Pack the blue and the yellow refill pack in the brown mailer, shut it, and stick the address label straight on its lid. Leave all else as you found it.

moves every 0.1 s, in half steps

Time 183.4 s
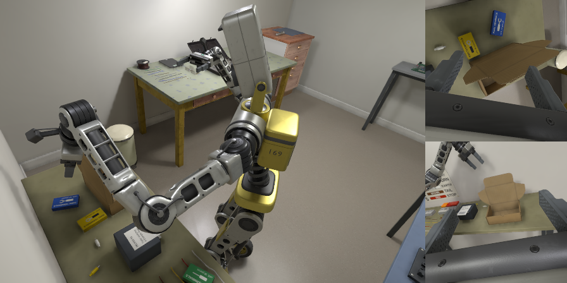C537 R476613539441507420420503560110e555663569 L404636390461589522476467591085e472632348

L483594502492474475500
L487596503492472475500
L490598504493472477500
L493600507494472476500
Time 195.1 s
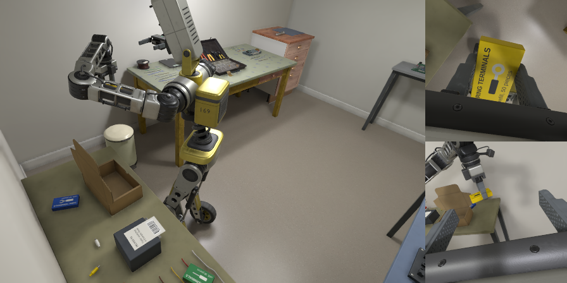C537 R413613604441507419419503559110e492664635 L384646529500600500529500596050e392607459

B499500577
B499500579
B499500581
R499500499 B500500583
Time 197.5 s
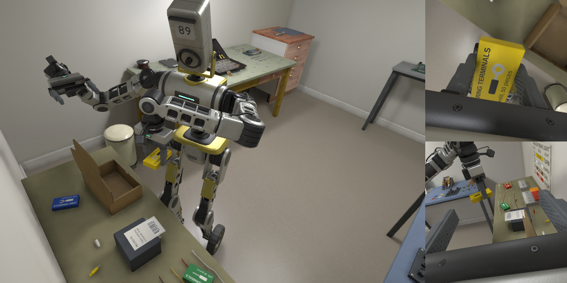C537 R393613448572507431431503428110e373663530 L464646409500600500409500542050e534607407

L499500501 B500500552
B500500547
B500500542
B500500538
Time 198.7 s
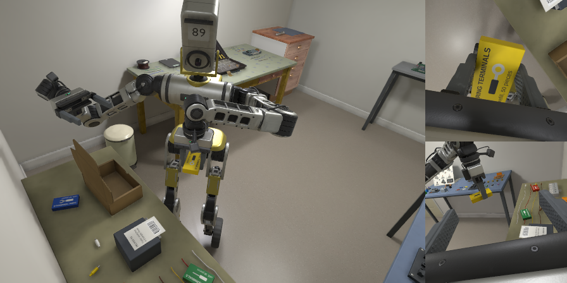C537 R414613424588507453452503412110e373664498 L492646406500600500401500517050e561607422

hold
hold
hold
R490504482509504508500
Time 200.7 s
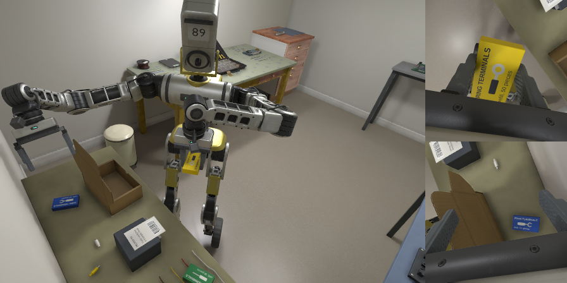C537 R383649402536587467416515449110e369638481 L492646406500600500401500517050e560607422

R464596513523516525500
R465600518521516524500
R468602521520516522500
R470602527517516519500
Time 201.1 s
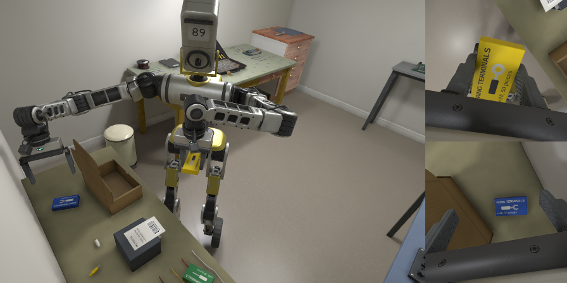C537 R375671406516596479408507461110e368642485 L492646406500600500401500517050e560607422

R474602528516516518500
R477600526513514515500
R485598522511510512500
R491594514505506506500
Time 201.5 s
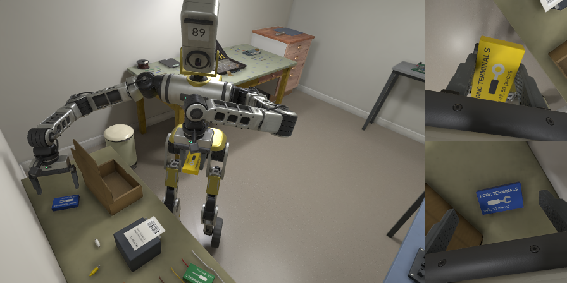C537 R371693411505599487405500470110e368646490 L492646406500600500401500517050e560607422

R495588507501504501500
R500572503
R500552500
R500528500
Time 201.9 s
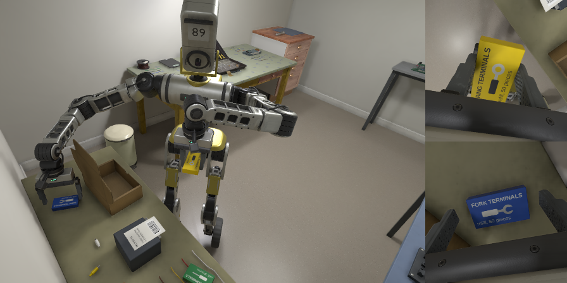C537 R371707412504599487404500471110e369651491 L492646406500600500401500517050e560607422

hold
hold
hold
hold
R500514500
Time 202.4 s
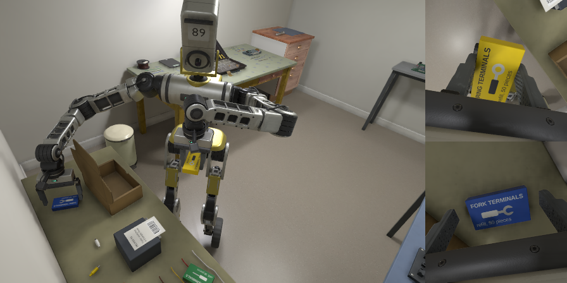C537 R371707412504599486404500471110e369651491 L492646406500600500401500517050e560607422

R500528500501498501500
R500536500
R500532500
R500520500
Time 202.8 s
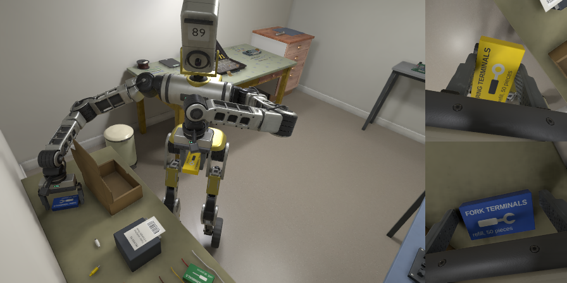C537 R371714412504599487405500470110e370653491 L492646406500600500401500517050e560607422

hold
hold
hold
R500498500500500500476
hold
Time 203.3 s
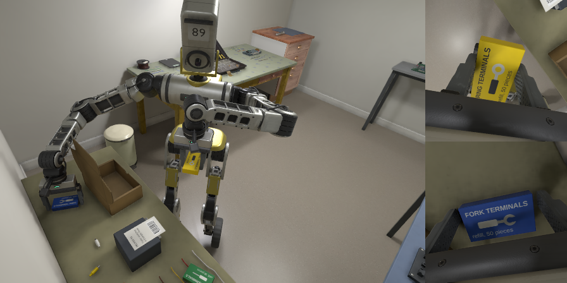C537 R371714412504599487405500470091e370654491 L492646406500600500401500517050e560607422

hold
R500500500500500500495
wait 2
R500490500
R500474500
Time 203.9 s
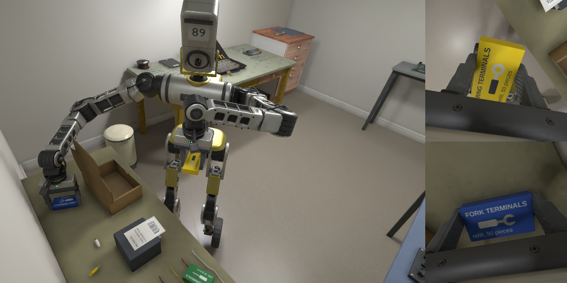C537 R371713412504599487405500470088e370654491 L492646406500600500401500517050e560607422

R499452501
R497434503499500499500
R493418507497500497500
R489406512496500496500
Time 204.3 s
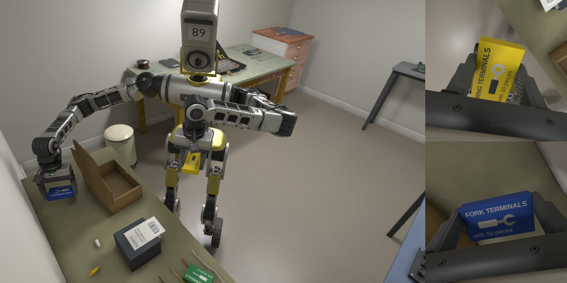C537 R370698413505599486405501470088e368649492 L492646406500600500401500517050e560607422

R489398515495500494500
R491396514496500493500
R495396512495500494500
R501396510495500494500
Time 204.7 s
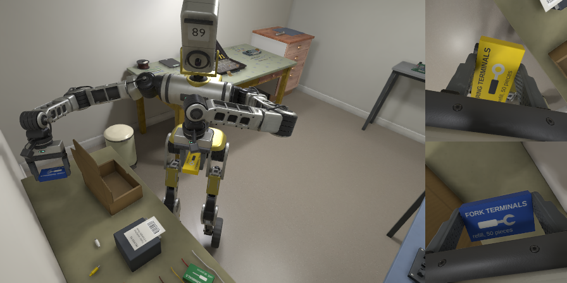C537 R368675416510598481405504470088e365641495 L492646406500600500401500517050e560607422

R507398507493502495500
R512398505492504494500
R523398501490504495500
R534402496492506497500
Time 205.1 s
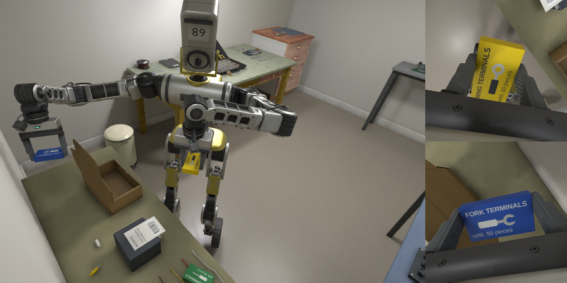C537 R372653416513596475404505473088e364636494 L492646406500600500401500517050e560607422

R549410492492508499500e503468476
R563420490492510499500e501458483
R576434489492512499500e503460482
R589452488493514501500e506466473
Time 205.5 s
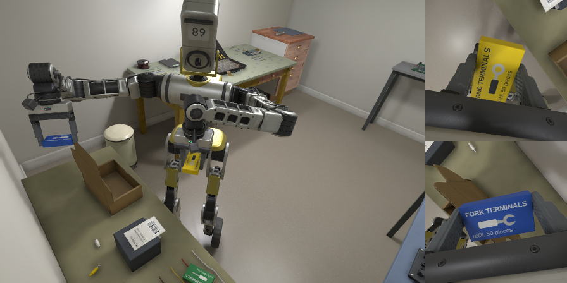C537 R386637414510594468402504480088e365628489 L492646406500600500401500517050e560607422

R596474490497516503500e512474465 Le500500500
R599492495500520503500e515476463
R600508505505522503500e515474465
R597522516510524502500e518466466
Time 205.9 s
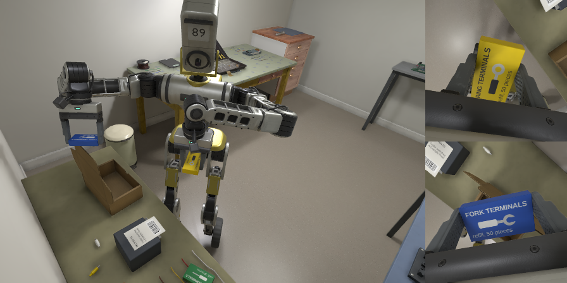C537 R408636414502595469400501495088e368622481 L492646406500600500401500517050e560608422

R590536529514524501500e516468473
R578544543520526498500e516474475
R561542548520524498500e512482481
R540532542518518500500e508480491
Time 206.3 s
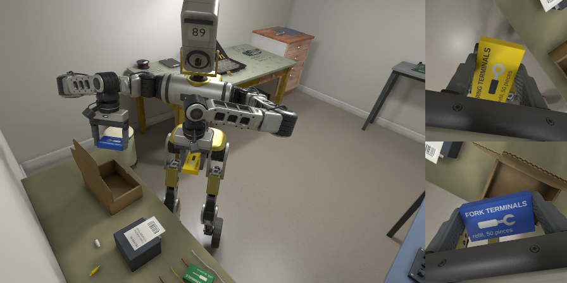C537 R423645423497598482401500513088e371617476 L492646406500600500401500517050e560607422

R521520530514512498500e503482500
R508508515e500492503
Re500502500
hold
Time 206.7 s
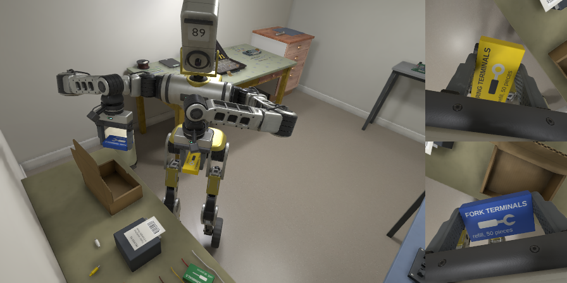C537 R425646426498599486401500517088e372615476 L492646406500600500401500517050e560608422

hold
B499500497
B497500487
B494500474
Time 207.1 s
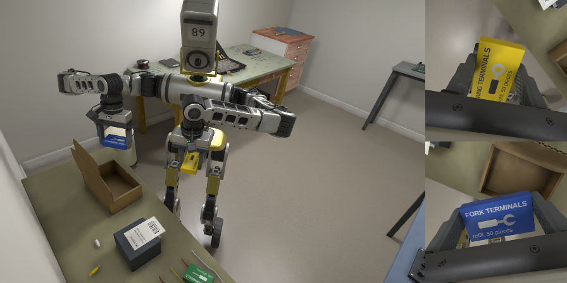C537 R423646429497599487402500519088e371615478 L490646406500600500402500520050e559608422

B492500461
L497498503 B489501449
R499500501 B487501439
B485501432
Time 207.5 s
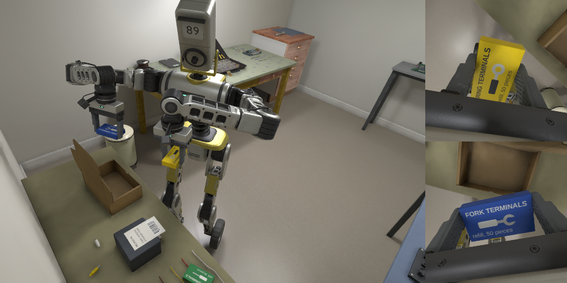C537 R411646446495599487406500535088e368615500 L473646413500600500406500535050e546607417

L499500501 B484501427
R499498501 B484501425
L500500500 B484501426
B485501430
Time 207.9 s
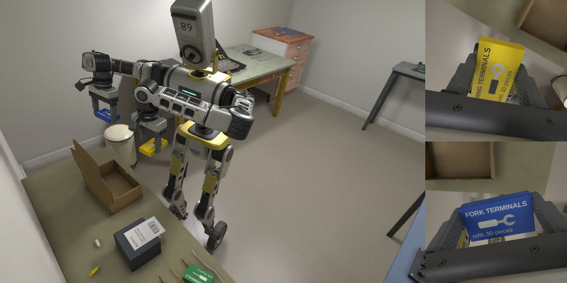C537 R399646473492599488416500555088e370615535 L453646427500600500417500555050e525608415

B486501435
B488501444
R501500499 B490500455
L501500499 B493500467
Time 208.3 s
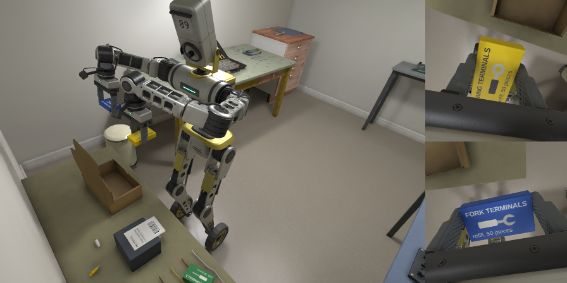C537 R395646493491599490426500567088e377615561 L441646439500600500426500568050e508607416

B496500480
R500500497 L503500497
hold
hold
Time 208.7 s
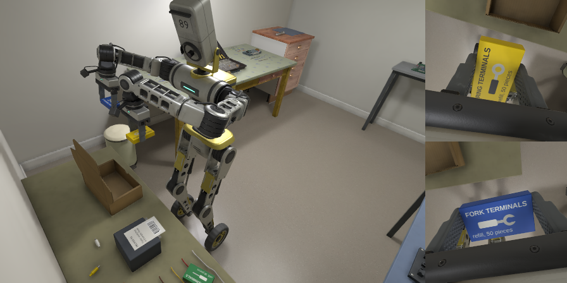C537 R395646495490599490427500569088e379615566 L440646441500600500428500569050e506608416

R500500500
hold
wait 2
R500504500 L500504500
R500516500e500516500 L500516500e500516500
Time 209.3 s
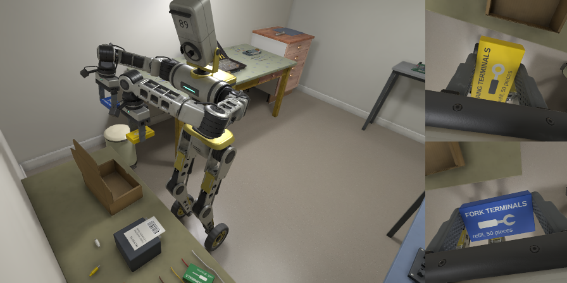C537 R395647495490599490427500569088e379615566 L440646441500600500428500569050e506608416

R500532500e500532500 L500532500e500532500
R500544500e500542500 L500544500e500544500
R500552500e500548503 L500552500e501548499
R500552500e499548501 L500550500e501548499
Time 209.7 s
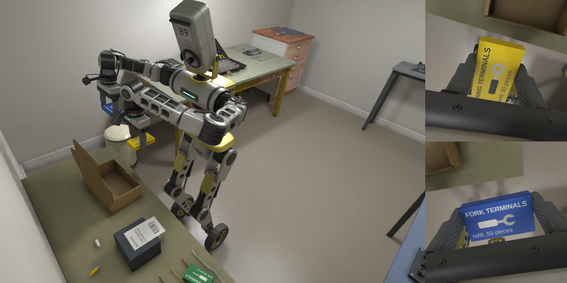C537 R395656495490599490428500569088e379624566 L440655441500600500428500569050e506616416

R500544500e500544500 L500544500e500542500
R500540500e500542500 L500540500e500542500
R500538500e500540500 L500540500e500542500
R500540500e500540500 L500540500e500540500
